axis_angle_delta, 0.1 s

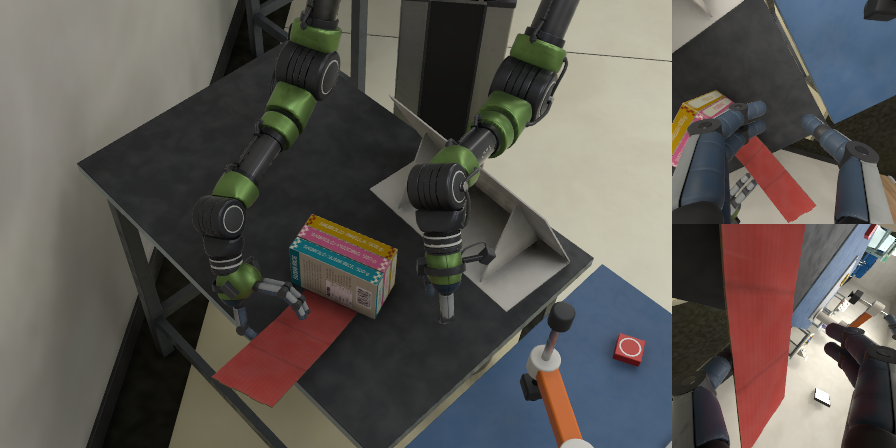R 675 -275 102, 43 76 -48, -33 63 70, 91, tips 0 -55 146, 12 53 146, -12 53 147. L 671 3 231, -2 5 -100, 97 24 -1, 39, tips 0 29 146, 12 -28 147, -12 -28 146. Base. Camera 1475 -70 1439, -62 -8 -78, -13 99 0

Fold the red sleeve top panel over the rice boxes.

right position: -1.7 0.8 6.2; rotation: 0.33 0.06 0.94 3.2; gripper: 9.0; thumb: 0.0 0.1 0.0; index: 0.0 0.0 0.0; middle: 0.0 0.0 0.0
left position: 0.0 0.0 0.0; thumb: 0.0 0.0 0.0; index: 0.0 0.0 0.0; middle: 0.0 0.0 0.0
base: 0.0 0.0 0.0
